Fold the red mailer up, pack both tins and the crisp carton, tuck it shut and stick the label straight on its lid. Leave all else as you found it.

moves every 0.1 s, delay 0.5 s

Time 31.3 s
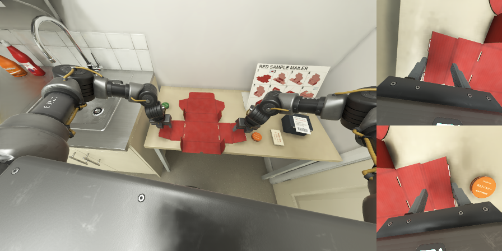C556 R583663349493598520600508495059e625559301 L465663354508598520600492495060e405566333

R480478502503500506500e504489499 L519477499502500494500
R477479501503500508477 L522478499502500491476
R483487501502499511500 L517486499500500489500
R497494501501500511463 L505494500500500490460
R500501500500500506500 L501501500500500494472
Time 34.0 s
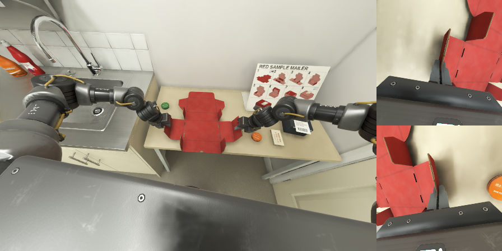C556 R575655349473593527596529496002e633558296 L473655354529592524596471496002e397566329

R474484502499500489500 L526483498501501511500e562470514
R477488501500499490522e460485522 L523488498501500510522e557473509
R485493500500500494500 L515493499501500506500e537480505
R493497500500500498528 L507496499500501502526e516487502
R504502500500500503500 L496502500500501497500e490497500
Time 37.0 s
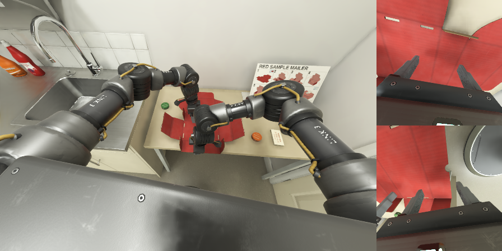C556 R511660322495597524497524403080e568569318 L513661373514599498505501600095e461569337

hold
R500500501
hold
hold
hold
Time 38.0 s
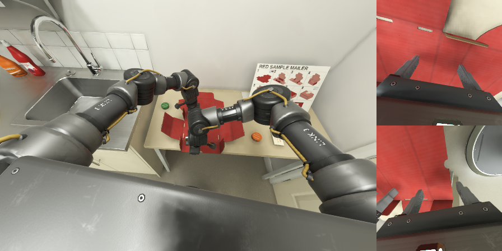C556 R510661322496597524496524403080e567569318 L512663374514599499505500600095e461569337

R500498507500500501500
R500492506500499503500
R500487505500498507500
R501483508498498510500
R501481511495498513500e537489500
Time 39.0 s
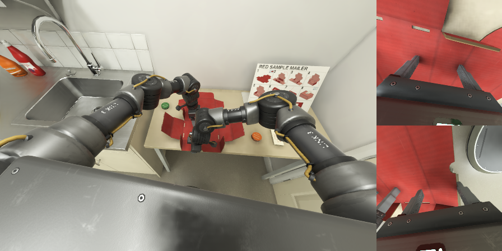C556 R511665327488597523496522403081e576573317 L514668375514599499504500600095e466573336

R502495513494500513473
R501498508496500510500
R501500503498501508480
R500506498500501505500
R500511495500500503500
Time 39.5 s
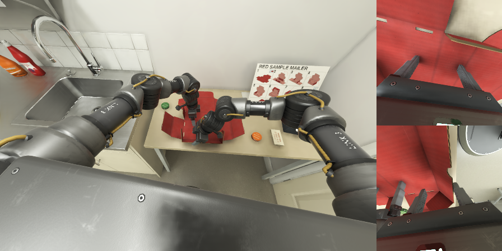C556 R511656334459591507496506400051e596571314 L513668375514599499504500600095e466572336

R500511496500500502500
R500509499
hold
hold
hold
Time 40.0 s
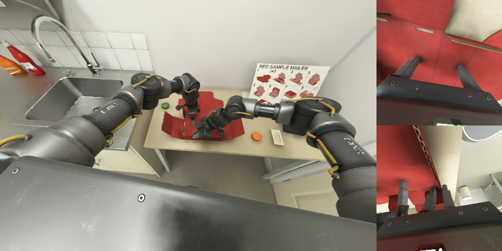C556 R511656335446584503495500400017e601576311 L513668375514599499504500600095e465572336

R500501502500500500483
hold
hold
hold
hold
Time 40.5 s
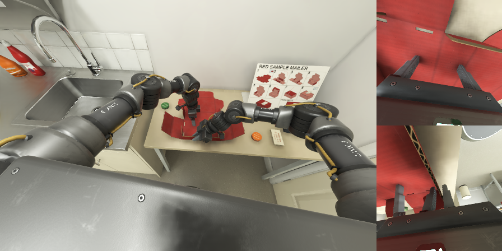C556 R511659334445584503495500400017e602577310 L513668375514599499504500600095e465572336

hold
L494500504
R500502497 L485487511
R500503498 L470481517
L457484515
L459493505
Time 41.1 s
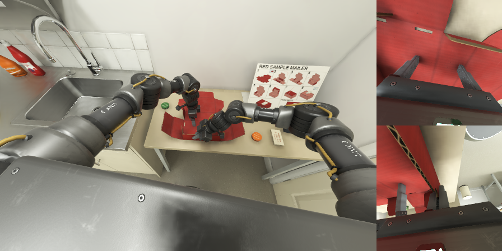C556 R511659335445584504495502400002e602577310 L513668375514599499505500600095e465572336

L477498493
L494498487
L500496490500501501500
L501495492
L500493493499500501500
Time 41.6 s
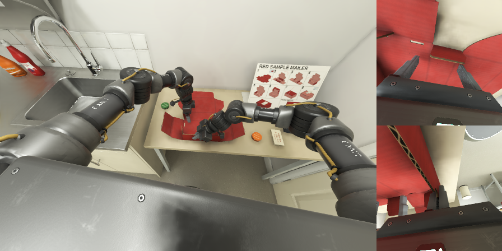C556 R511659335445584504496501400002e602577309 L500662380514599500505500600095e450568340

L500492491498500501500
R500503501 L500490490
L500490486498500501500
L499490484499500502500e493491502
L499491481498500502497
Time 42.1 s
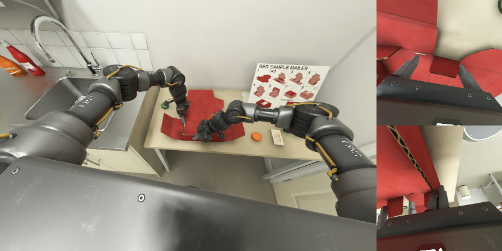C556 R511659334445583503496501400002e602577309 L497660376513599501505499600096e444567340

L499491479498501502500
L499493478497501502490
L499496478497500502500
L498500478497500502492
L499503479
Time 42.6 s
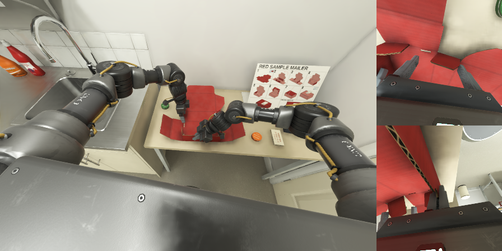C556 R511659334445583502497500400002e602577309 L496654372512599502505498600096e440563341

L499506481497500500494
L499507483497500500500
L498509484
L498510486
L499509487497500500490
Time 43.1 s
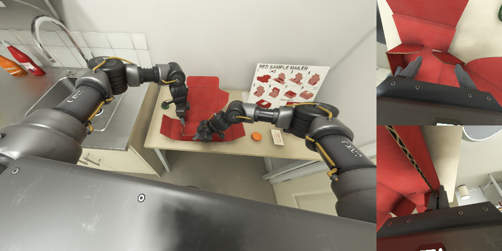C556 R511659334445583502497500400002e602577310 L496649363509600502505498600080e436561342

L501508490
L501505493
L501505493
hold
hold
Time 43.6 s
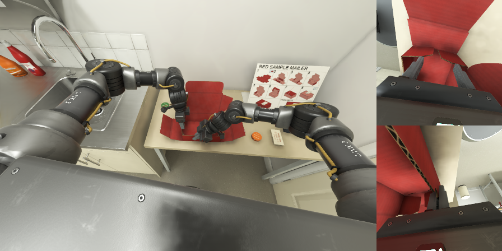C556 R511659334445583502497500400002e602578310 L496651355509600501505498600067e434564341

hold
R500503502500502499519 L501505497
hold
hold
hold
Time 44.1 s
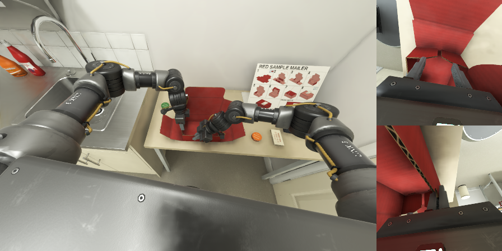C556 R511659334445583502497500400002e602578309 L496651353509600500505499600064e434564341

hold
hold
R506487500500499499500
R518465499500497496500
R534454499506491493503e525453504
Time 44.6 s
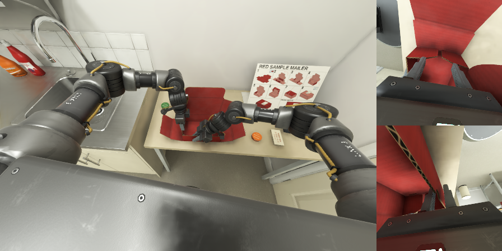C556 R511660334445584503496500400021e602578309 L496651353509600500505500600064e434564341

R549460498514481491500
R560472499521472489507
R566482500524467487500
R568488503525465487500
R569492506524466486500
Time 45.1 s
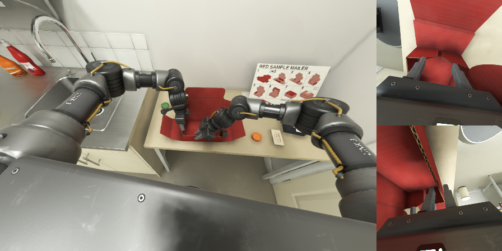C556 R518648334449586503501504400021e607568310 L496651353509600499505500600064e434564341

R568496510521468486500e537478472
R568499513519470486500
R567501516517471486500
R566504517516471486500
R561512521512471488500
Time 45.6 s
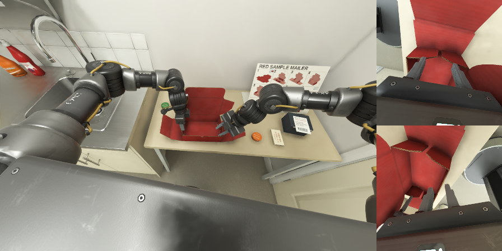C556 R550638335463592516555535425028e628551301 L496651353509600499505500600064e434564341

R554524526507471490500e503504496
R533538525503476493500e489512512
R505551518501485496500
R479546508500493498511
R462524503
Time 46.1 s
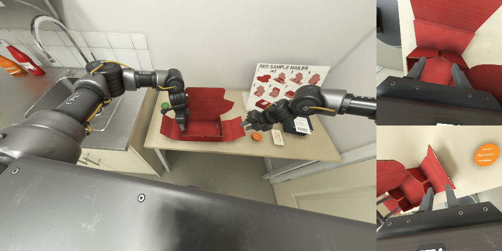C556 R581639342473592527589535469028e641546289 L496651353509600499505500600064e434564341

R461500502501500501521
R471487502502501502500
R480481504503501504531
R481481505505502506500
R476483506506502508500
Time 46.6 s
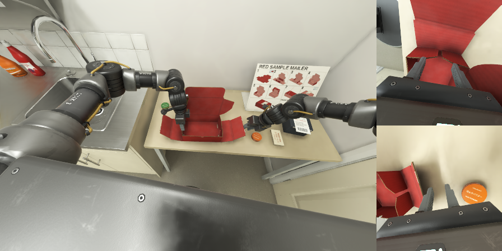C556 R585659351473594523596528498028e633556295 L496651352509600499505500600064e434564341

R471486506507503509500
R465489507507503510500
R462493507506503510500e496511502
R461497505504502509500e490512507
R461502503502501506500e485512511
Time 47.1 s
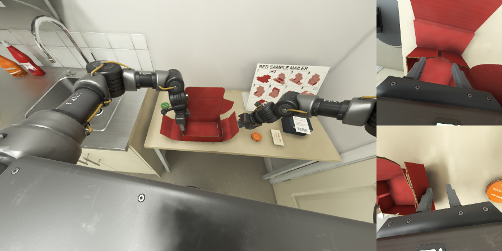C556 R573651353467590529594535498048e633555296 L496651353509600500505500600064e434564341

R465506502501500502500e481510514
R472510502500499498500
R482513502500500493500
R492515502500501488500
R499516504502501483497
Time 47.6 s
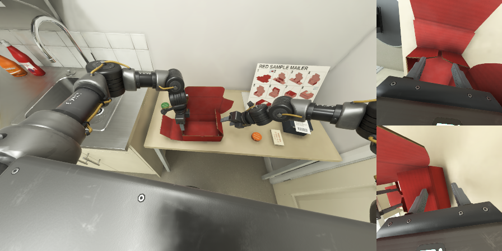C556 R554647355455581538587549498059e630560298 L496651353509600500505500600064e434564341

R502518506503501480500
R503519506504501480492
R503519506504501481500
R504517505503501482494
R504514505502501484500
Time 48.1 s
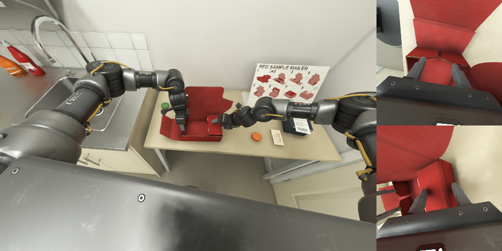C556 R546653356467586540593536498059e619562306 L496651353509600500505500600064e434564341

R505510505502501488484
R508506503
R510503501500500498490
R511502500500500499488
R510502500500500499490
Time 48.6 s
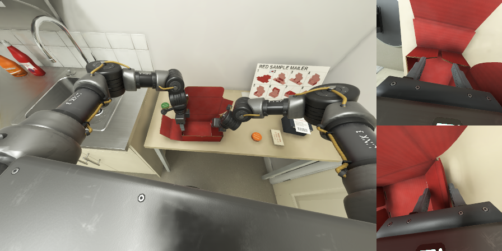C556 R548662358496589546600506498046e601564314 L496651353509600500505500600064e434564341

R507502501499501498490
R504503501499501498491
R503503501499500498493
R501503501499500499495
R501503501499501499495
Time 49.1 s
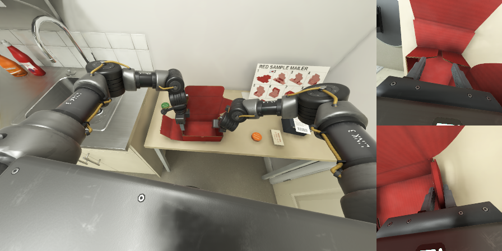C556 R551663359499588547600501498018e601564314 L496651353509600500505500600064e434564341

Re497498502
hold
L496494495503505498488
L490472486509512495500e472473502
L480462483514524494480e459463500
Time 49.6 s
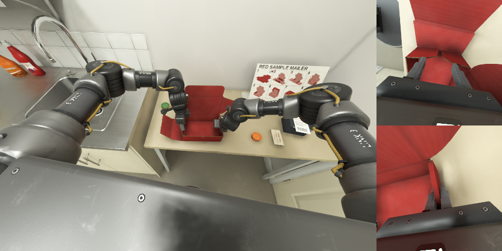C556 R552662359501588547600500499008e601564314 L496651353509600500505500600064e434564341

L470470486517535497500e456472495
R501503499 L464487493518543502494e456488491
R504503499 L462497498519546505500e455496488
R508503499 L462502500518547506494e450501484
R513503499 L462504501518547506500e445503478
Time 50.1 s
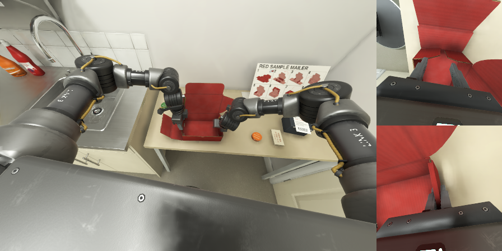C556 R552662359501588547600500498008e601563314 L492642348515599509522488597044e424555341

R514503498 L462510507515544505500
R514503498 L462521517509539506500
R511503499 L470534522504532505500
R509503500 L491547518502521504500
L508547510501511502497
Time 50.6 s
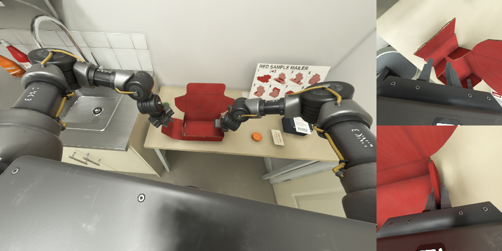C556 R554662359501588547600500498008e603563313 L473639346522594526583468545032e400553333

L511529503500504501497
R502503499 L505510500500501500497
R501503499499500500500
L500500500
hold
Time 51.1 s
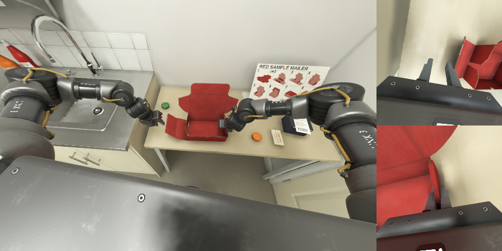C556 R559662359501588547600500498008e607562312 L463657353527594522596472499032e390563326

hold
hold
hold
L520499502500500500511
L538497504500500500521e533501518
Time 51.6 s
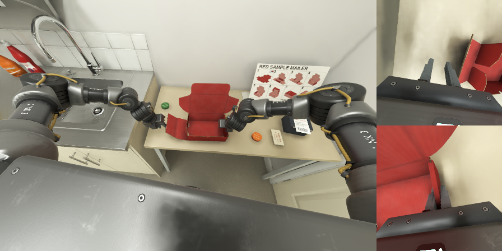C556 R559662359501588547600500498008e607562312 L464659354528594522596472498029e391565326

L538490504501499498500e528496516
L524483503502499497517e511494507
L518481502504499495500e499497501
L520481504506498493500e499499500
L526484504506497491500e502503500
R500503499 L533487504506497490500e506507501
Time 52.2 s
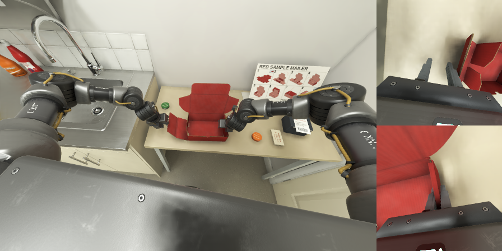C556 R559662359501588547600500498008e607562312 L474658355528594522596472498050e400565331

L537491504506497490500e510512502
L538495503505498490500e514514502
L539500502503499492500
L538504500
L533507499500500500500
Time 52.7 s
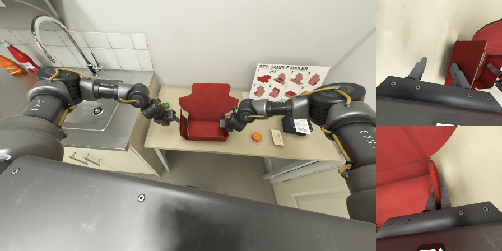C556 R560662359501588547600500497008e607562312 L485649356537588531592461498060e402565332

L524510499500500504500
L513514501501500509500
L503516503502499515496
L498518505503499518500
L498518506505498520494
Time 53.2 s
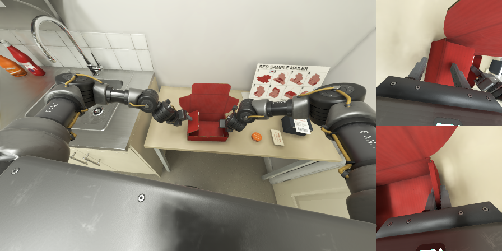C556 R560662359501588548600499498008e607562312 L504648357546581537587451498060e413571335

L497519506506498520500
L498518506505499519494
L496516506504500517500
L495513505503500515484
L493508503502499509500
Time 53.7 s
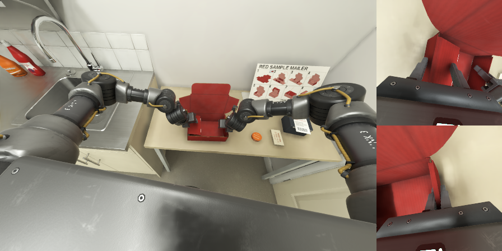C556 R560662359502588548600500498008e607562312 L508655358529587540595470498052e432571339

L493504502501500503490
L491502501500500501490
L492501501500500500495e494497502
L494500501
L497500501
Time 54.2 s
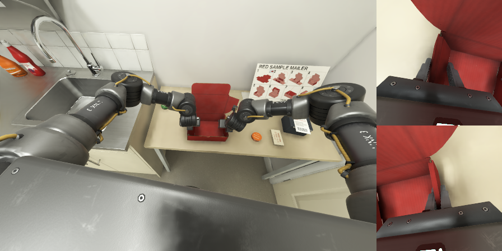C556 R560662359502588548600499497008e607562312 L506662361502588547600499498031e451573338

hold
L500500500500500500482
hold
hold
hold
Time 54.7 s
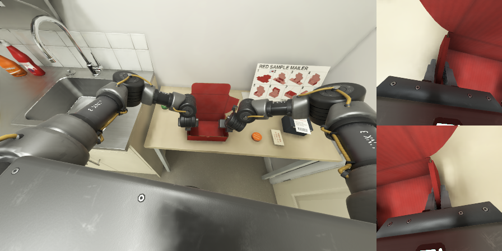C556 R559662359502588548600500497008e607562312 L503663361501588547600500498019e449572339

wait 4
L500501501
hold
hold
R500503499498500500510 L500501501500499500510
R500503499498499500504 L500501501500499500504
hold
hold
hold
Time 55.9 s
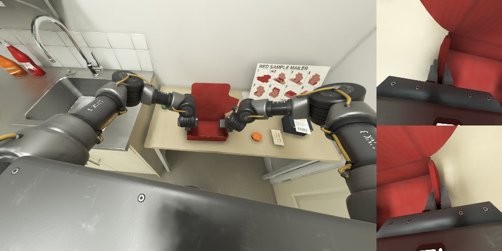C556 R559662359501588548600500497008e607562312 L503663361501588547600500498009e448572339

hold
R500500500
R500506502500501500500 L500506501500501501500
R500512505 L500512503
R500514504 L500514502500501500500
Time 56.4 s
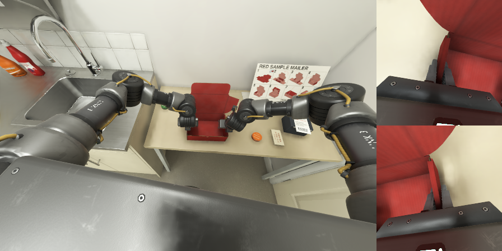C556 R559663358501589546600500498012e607562312 L503663361501588547600500498013e448572338

R500515504 L500516502
R501516504 L500517502
R501517504502501500487 L500518502501501500493
R501516505 L500517503502501500493
L500516504504501500493
L500515504504501500494
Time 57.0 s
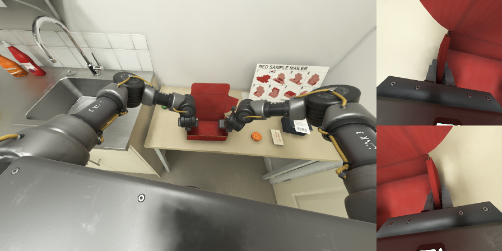C556 R559665361501589546600500498012e606565314 L504665363501589546600500498013e449574340

R501515506504501499509 L501515504504502500508
hold
hold
hold
L500514505506501501500
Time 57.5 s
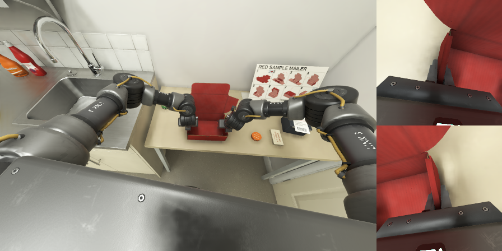C556 R560666361501590544600500498009e606565314 L503666363501590544600500498009e449574340

R503514506505501497500 L498514505506500504500
R505515506504501493500 L496515505506500508500
R507515506504500491500 L495515505506501509500
R506514506505500491500 L495514505507501509500
R505514506 L496514505507500507500
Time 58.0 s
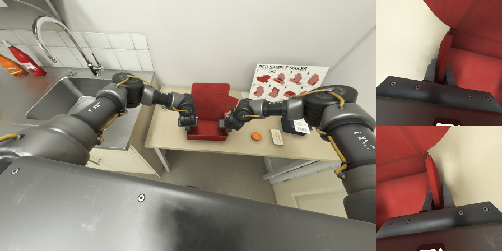C556 R559666360501590543600500498018e605565314 L504666363502591542600499497018e448574340

R504514506505501496500 L497514505
hold
hold
hold
hold
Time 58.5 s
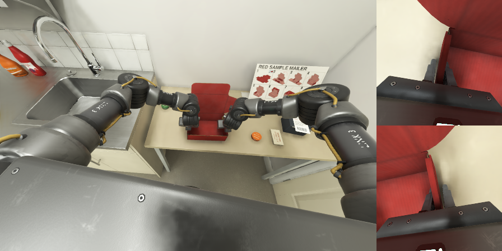C556 R561666360510590542599490499019e601565316 L502666362492590542599510496018e455574339

hold
hold
hold
R502514507506502501500 L499514505506499498500
R500514507506502505500 L501514505506499495500
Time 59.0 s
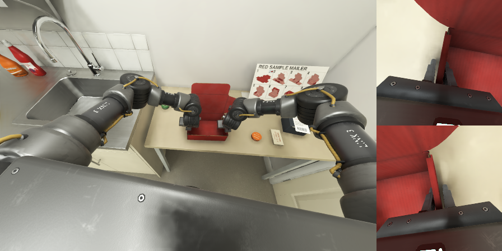C556 R561666360510590542599490499019e600565316 L502666362492590542599511496018e455574339

R499514507505502506500 L502514505506499493500
R498515507505501506500e510508494 L503514505506499493500
R499514507506501504500e505508496 L502514505506499495500
hold
hold
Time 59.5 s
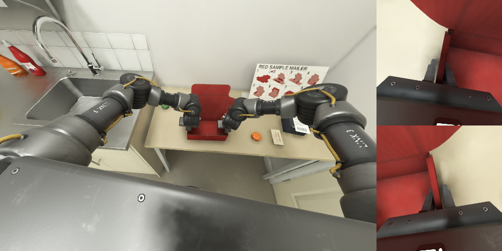C556 R560666360508590543600492499018e602565315 L502666362494591542600508496018e453574339

hold
R501489505505500500509 L499489503506499500509
R502465502505500500515 L498464499506499500517e501476507
R506447492504501500500 L493445493504499500500e501453512
R515446478500501500522 L481445482499498500523e497439512
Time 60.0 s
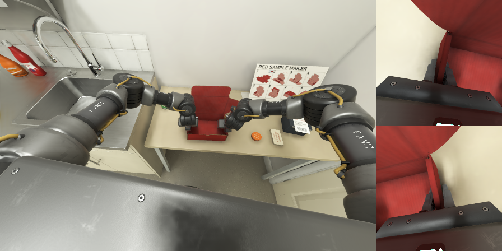C556 R559666360501590543600500498018e605564314 L504666362502591542600500497018e448574340

R533463475495501500500 L460462484493494500500e476443510
R551481480491502501510 L443480492486492500515e450459505
R561495485488502501500 L435493500482491499500e432479498
R563497487487502501511 L435496505482491499513e430488493
R563497485487502501500 L438495514484489499500e439490490
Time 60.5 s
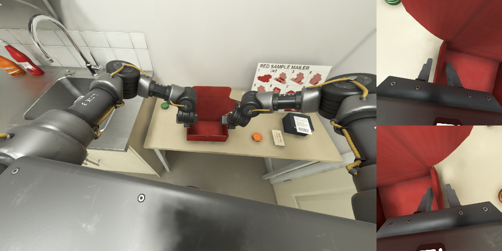C556 R562649355501590544600500497044e611551311 L500649357501590543600499498049e447558341

R562496483488502501509 L448494526487488499500
R564497484489502500500 L466495544492488499500
R564500487492502500506 L484498558497488500503
R564505490496503500500 L497502565501489501500
R563508491501503500505 L502504566503489502509
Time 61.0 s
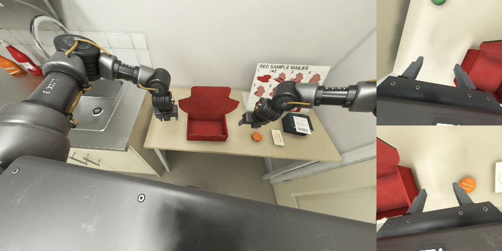C556 R591643347501596526600501494065e632542297 L470643357498598517599499514076e418545340

R559509491504503499500 L504509560505488502500
R553509492506503499500 L505514553505486502500e555515505
R540507495505503499500 L504514539504489502500
R520504498e507507488 L503507522
L501504507502498501500
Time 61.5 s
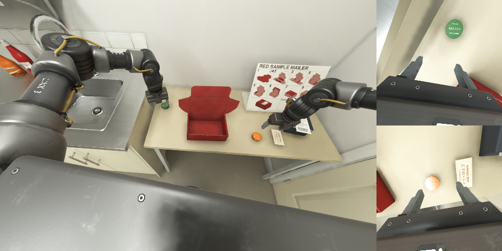C556 R623643341501599516599500490085e645542283 L460642385496599511594500534088e422546341

L500501501
hold
hold
hold
R501501500
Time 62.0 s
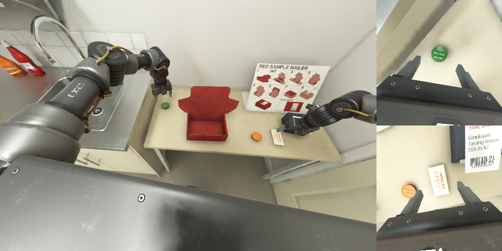C556 R639647339503598522599500486085e651545273 L461646401492599514588501547088e439552342

R501501500 L501501499
hold
hold
hold
R500527503500500500497 L499526503500500500497
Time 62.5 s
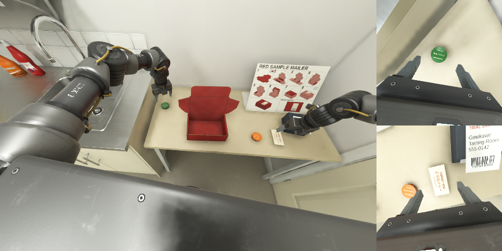C556 R639646339503598522599500486085e651545274 L461646402491598515588500548088e439552343

R499551505 L498551505
R499559505500499500497 L498560504
R500546504 L500546504501500500497
R500526500501500500497 L500526501
L499508499501500500497
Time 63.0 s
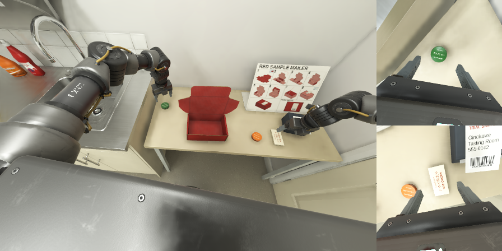C556 R640649340503598522599500486083e651547275 L462649402492598515588500548088e441555343

R499500498500500500497 L499500500
R500501500 L500501500500500500497
R500501502500500500497
L500500501500500500497
R500500501501500500497
